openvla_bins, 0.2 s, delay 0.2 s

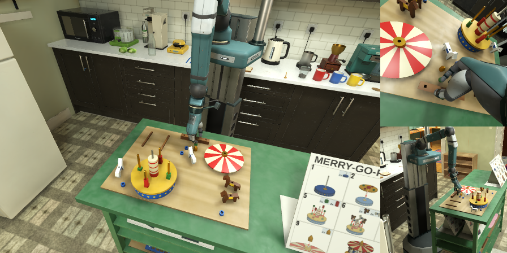R 37 54 930, 24 59 77, -53 74 -41, 14, tips 15 26 124, 15 68 125, 7 43 74. Base. Camera 1543, 5 -80 -60

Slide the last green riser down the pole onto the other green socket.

126 128 127 128 129 129 38 128 128 128 128 128 128 128 128 128 128 128 128
